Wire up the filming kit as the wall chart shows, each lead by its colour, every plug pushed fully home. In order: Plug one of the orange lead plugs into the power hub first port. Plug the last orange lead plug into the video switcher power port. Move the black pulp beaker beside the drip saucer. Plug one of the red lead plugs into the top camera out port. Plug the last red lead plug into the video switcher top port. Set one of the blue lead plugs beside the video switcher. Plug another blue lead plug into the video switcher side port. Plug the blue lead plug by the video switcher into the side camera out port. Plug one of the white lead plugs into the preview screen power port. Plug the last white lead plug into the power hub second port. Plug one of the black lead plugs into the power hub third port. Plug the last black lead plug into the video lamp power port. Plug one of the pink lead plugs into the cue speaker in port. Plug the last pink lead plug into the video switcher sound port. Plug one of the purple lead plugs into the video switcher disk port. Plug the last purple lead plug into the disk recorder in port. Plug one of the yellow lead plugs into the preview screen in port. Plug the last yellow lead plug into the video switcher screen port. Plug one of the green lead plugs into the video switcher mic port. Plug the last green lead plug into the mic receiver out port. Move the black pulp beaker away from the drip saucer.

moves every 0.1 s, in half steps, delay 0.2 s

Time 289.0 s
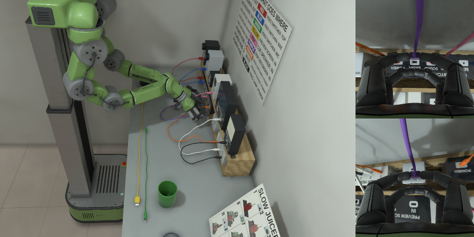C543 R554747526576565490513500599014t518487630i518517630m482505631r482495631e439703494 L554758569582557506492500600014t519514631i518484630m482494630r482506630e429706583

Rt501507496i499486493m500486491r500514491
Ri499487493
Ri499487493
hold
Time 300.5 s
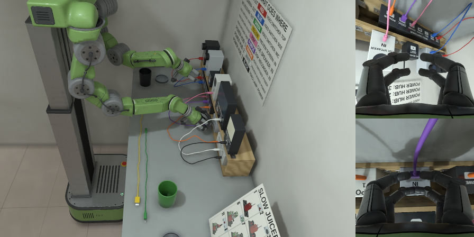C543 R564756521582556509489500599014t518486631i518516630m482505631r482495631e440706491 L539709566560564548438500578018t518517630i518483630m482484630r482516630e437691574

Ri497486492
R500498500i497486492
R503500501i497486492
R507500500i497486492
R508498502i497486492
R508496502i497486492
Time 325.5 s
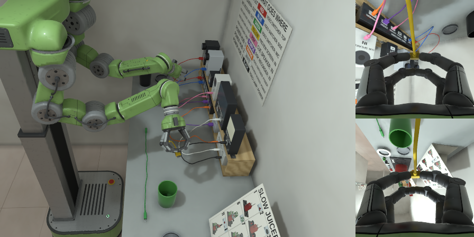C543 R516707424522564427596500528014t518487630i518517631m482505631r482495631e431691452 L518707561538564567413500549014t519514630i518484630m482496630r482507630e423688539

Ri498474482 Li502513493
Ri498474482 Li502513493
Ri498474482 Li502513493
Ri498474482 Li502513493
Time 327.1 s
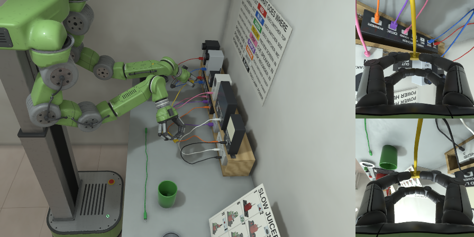C543 R515721457543570443580500560014t518487630i518517631m482505631r482495631e424694454 L540726577563562547440500580014t518514630i518484630m482497630r482507630e424695545

R494540594506470505500i497474482 L510558544501540494500i502525482
R494540591506470505500i497474482 L498558543501538494500i502525482
R497538587505470504500i497474482 L490560543501538494500i502525482
R495532574505474504500t500517488i497474482 L494564541501536494500i502525482
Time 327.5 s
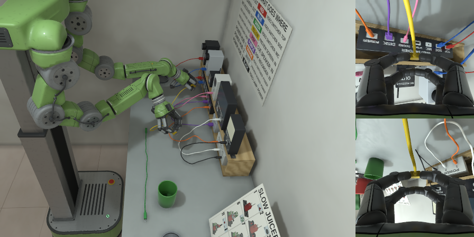C543 R514730477551574456565501576014t518487630i518517631m482505631r482495631e423696457 L544739585575560528465500594014t518514630i518484630m482497630r482507630e422698549

R496524558505480504500i497474482 L506564537501532494500i502525482
R498518540502486503500i497474482 L525554526501522497500i502525482
R499510523501492502500i497474482 L539540515501512497500i502525482
R497504509503496501500i497474482 L535522505i502525482
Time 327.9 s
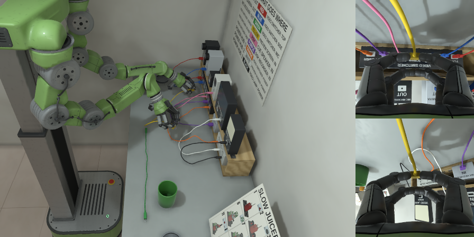C543 R514736492556576466551500586014t518487630i518517631m482505631r482495631e424697460 L545753593582557509488500599014t518514630i518484630m482497630r482507630e424702555

Ri497474482 L522512500500502500500i502525482
Ri497474482 L508502497i502525482
Ri497474482 Lt500487492i502521487m500519485r500481486
Ri497474482 Lt500491495i502516491m500514490r500486491
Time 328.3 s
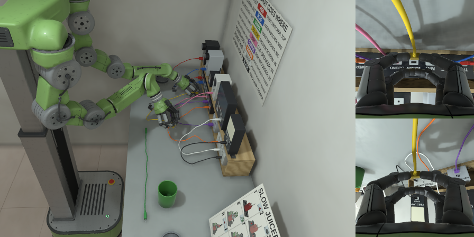C543 R514738495556577469549500587014t518487630i518517631m482505631r482495631e424697460 L552758595582557506492500600014t518514630i518484630m482497630r482507630e432702559

Ri497474482 Lt500493496i502513493m500512492r500488493
Ri497474482 Li502513493
Ri497474482 Li502513493
Ri497474482 Lt500492496i502513493
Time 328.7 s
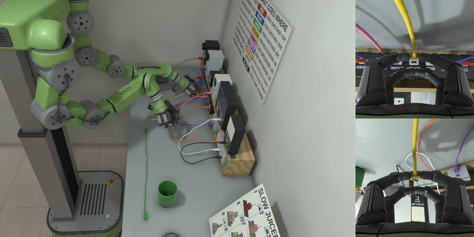C543 R514737495556577469549500587014t518487630i518517631m482505631r482495631e424697460 L552758595582557506492500600014t518515631i518484630m482496630r482507630e433702559

Ri497474482 Li502513493
Ri497474482 Li502513493
R499498498i497474482 Li502513493
Ri497474482 L501498497i502513493
Ri497474482 Li502513493
Ri497474482 L499496496i502513493
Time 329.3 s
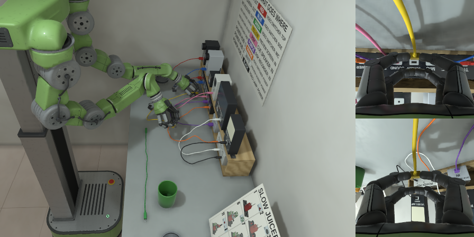C543 R514737495556577469549500587014t518487630i518517631m482505631r482495631e424697460 L552758595582557506492500600014t518515631i518484630m482496630r482507630e433702559

Ri497474482 L498496497i502513493
Ri496474482 Li502513493
Ri496474482 Li502513493
Ri496474482 L502496499i502513493
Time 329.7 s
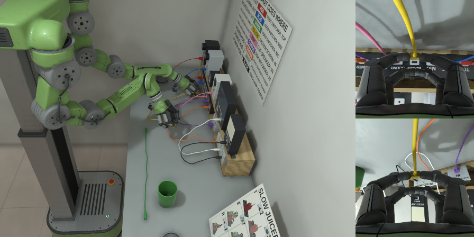C543 R514737495556577469549500587014t518487630i518517631m482505631r482495631e424697460 L552758594582557506492500600014t518515631i518484630m482496630r482507630e433701559

Ri496474482 L507492500i502513492
Ri496474482 L516490499502500499500i502513492
Ri496474482 L523488499i502513492
Ri496474482 L523488499i502513492
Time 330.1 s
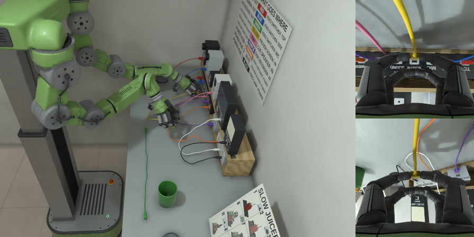C543 R514737495556577469549500587014t518487630i518517631m482505631r482495631e424697460 L553757595582557506492500600014t518515631i518484630m482496630r482507630e433701559

Ri496474482 L517490500i502513492
Ri496474482 L507496500i502513492
Ri496474482 Li502513492
Ri496474482 Li502513492
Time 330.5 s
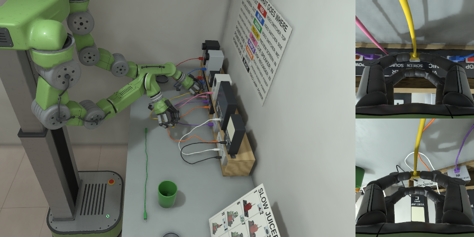C543 R514737495556577469549500587014t518487630i518517631m482505631r482495631e424697460 L558756595582556507492500600014t518515631i518484630m482496630r482507630e438699561

Ri496474482 Li502513492
Ri496474482 Li502513493
Ri496474482 Lt500491495i502513493
Ri496474482 Li502513493
Ri496474482 L501498497i502513493
Ri496474482 L505498497502500499500i502513493
